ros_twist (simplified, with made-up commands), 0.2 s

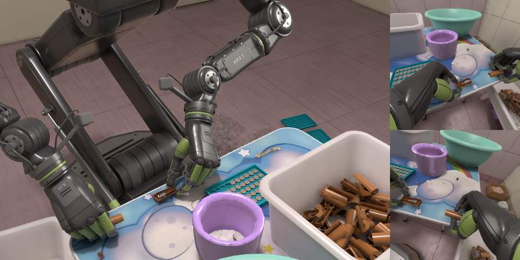R 318 -318 -4, 11 41 -91, 97 -25 1, 8, tips 18 30 106, 18 61 107, 6 43 73, -10 40 64, -21 39 58. L 342 -171 14, -13 -59 -80, -98 22 0, 6, tips 16 -32 124, 16 -61 125, 7 -44 69, -10 -41 61, -21 -40 55. Camera 827 -602 624, -57 57 -59, 71 71 0

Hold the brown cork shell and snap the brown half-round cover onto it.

right_twist: {linear: {x: 0.001, y: 0.001, z: 0.007}, angular: {x: 0.00, y: 0.00, z: 0.00}}
right_gripper: {position: 0.005}
right_thumb: {thumb_x: 0.003, thumb_y: 0.009, thumb_z: -0.003}
right_index: {index_x: 0.001, index_y: -0.011, index_z: -0.005}
right_middle: {middle_x: 0.000, middle_y: 0.000, middle_z: -0.006}
right_ring: {ring_x: 0.000, ring_y: 0.005, ring_z: -0.003}
right_little: {little_x: -0.004, little_y: 0.000, little_z: -0.007}
left_twist: {linear: {x: 0.000, y: 0.000, z: 0.000}, angular: {x: 0.00, y: 0.00, z: 0.00}}
left_gripper: {position: 0.000}
left_thumb: {thumb_x: 0.000, thumb_y: 0.000, thumb_z: 0.000}
left_index: {index_x: 0.000, index_y: 0.000, index_z: 0.000}
left_middle: {middle_x: 0.000, middle_y: 0.000, middle_z: 0.000}
left_ring: {ring_x: 0.000, ring_y: 0.000, ring_z: 0.000}
left_little: {little_x: 0.000, little_y: 0.000, little_z: 0.000}
